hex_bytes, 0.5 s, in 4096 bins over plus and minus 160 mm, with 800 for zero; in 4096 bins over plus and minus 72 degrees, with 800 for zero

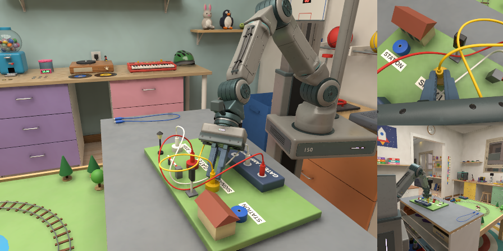R 63 349 564, -26 75 -61, -91 2 42, 11. Base. Camera 1187, 0 37 93, 100 0 0

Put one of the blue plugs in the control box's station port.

8048007D2800800800C36800800800
